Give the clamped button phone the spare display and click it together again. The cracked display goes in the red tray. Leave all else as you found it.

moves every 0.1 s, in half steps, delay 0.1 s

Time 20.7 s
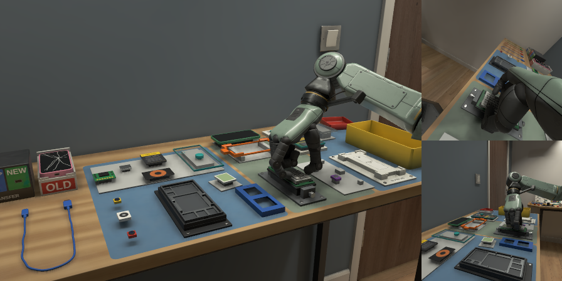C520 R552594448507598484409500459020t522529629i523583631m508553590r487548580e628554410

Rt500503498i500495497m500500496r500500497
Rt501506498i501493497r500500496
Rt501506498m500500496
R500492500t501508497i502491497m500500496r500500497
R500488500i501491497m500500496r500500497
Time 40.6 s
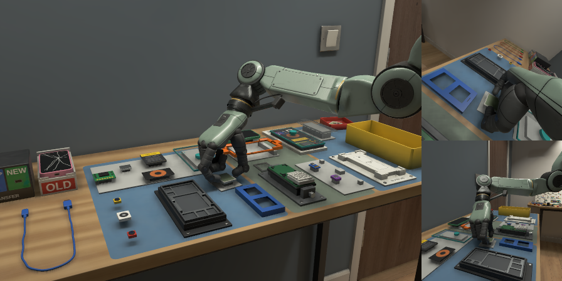C520 R512600457509599485415500447018t522530629i523582630m508552590r487548580e597541432

Rt500502500i500495500
Rt500502500i501495500
Rt500500499i500498499
Rt500503498i500496498m500500497r500501497
Rt501507497i501494496m500499496r500500496
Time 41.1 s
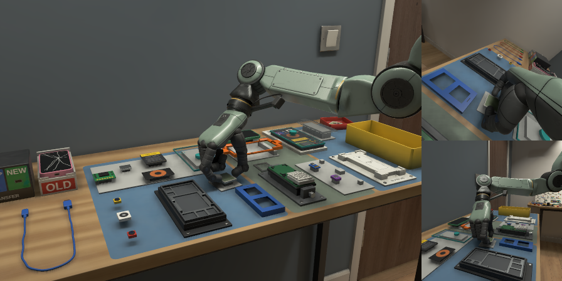C520 R512600457509599485415500447017t522530629i523580631m508552588r487549578e597541432

R500494500i501493497
R502484501t500508497i501491496m500500496r500500497
R502466501i502491497m500500496r500500497
R509452501500502500500m500500496r500500497
R542460502500506500500m500500496r500501497
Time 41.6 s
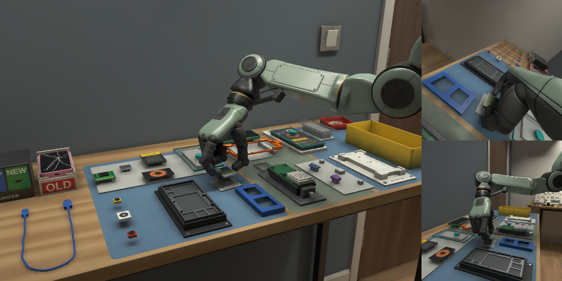C520 R513593458508599486415500447016t523531629i524580631m508552582r487548573e598541432

R577478504498508499500m500500496r500501497
R595490507498510499500
R598498509498510499500m500501497r500501497
R596502508497510498500
R590504506498510496500
